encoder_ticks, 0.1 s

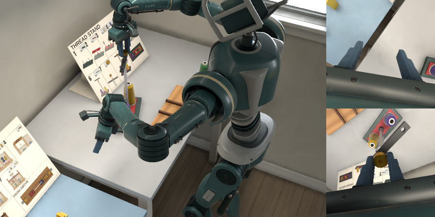R joints 106 -10 -84 52 -80 102 -108, 487 95 355, 0 -1 -100, 14 99 -1, 25. L joints 11 104 -22 128 -105 65 71, 368 426 203, 30 17 -94, 51 -86 0, 67. Torso joints 479. Base. Camera -412 1210 1404, 39 -61 -69, -84 -55 1
3250,1939,1092,2644,1140,3212,818,25,2175,3234,1794,3506,852,2788,2857,67,479,0,0,2048

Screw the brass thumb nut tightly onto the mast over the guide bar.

3245,1938,1089,2644,1137,3208,817,0,2175,3234,1794,3506,852,2788,2857,67,479,0,0,2048
